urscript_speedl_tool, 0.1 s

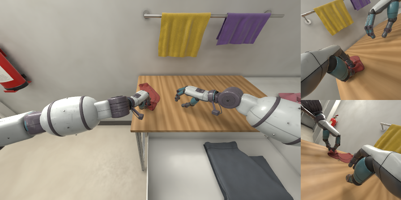R 188 452 485, -35 88 32, -66 -47 59, 30, tips 21 33 153, 30 83 155, 6 84 154. L -29 485 488, 18 92 36, -40 40 -82, 0, tips 24 -52 151, 32 -71 155, 6 -67 153. Base. Head 0 42. Camera 672, 0 67 74, 100 0 0

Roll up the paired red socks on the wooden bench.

speedl(in_tool([0.000, 0.000, 0.000, 0.00, 0.00, 0.00]), a=5) # right
rq_move(189) # right
set_thumb([0.000, 0.000, 0.000]) # right
set_index([0.000, 0.000, 0.000]) # right
set_middle([0.000, 0.000, 0.000]) # right
speedl(in_tool([-0.004, -0.018, -0.037, -0.52, -0.01, -0.01]), a=5) # left
rq_move(255) # left
set_thumb([0.000, 0.000, 0.000]) # left
set_index([0.000, 0.000, 0.000]) # left
set_middle([0.000, 0.000, 0.000]) # left
set_base([0.000, 0.000, 0.00])
set_head([0.00, 0.00])
